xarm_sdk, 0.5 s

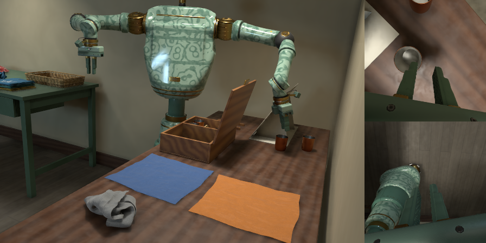R 328 -381 300, -1 1 -100, -4 -100 -1, 16. L 355 557 124, -7 29 -96, 97 23 0, 26. Base. Camera 1782 240 516, -95 -11 -28, -13 99 7
right.set_servo_cartesian([327.5, -381.3, 300.4, -179.7, 0.4, -2.3])
right.set_gripper_position(122)
left.set_servo_cartesian([355.0, 556.5, 123.6, 179.9, -17.2, 103.2])
left.set_gripper_position(199)
base.move(0.0, 0.0, 0.0)

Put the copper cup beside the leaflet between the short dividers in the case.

right.set_servo_cartesian([327.6, -381.4, 300.3, -179.7, 0.4, -2.3])
left.set_servo_cartesian([349.3, 558.7, 104.2, 179.9, -17.3, 103.2])
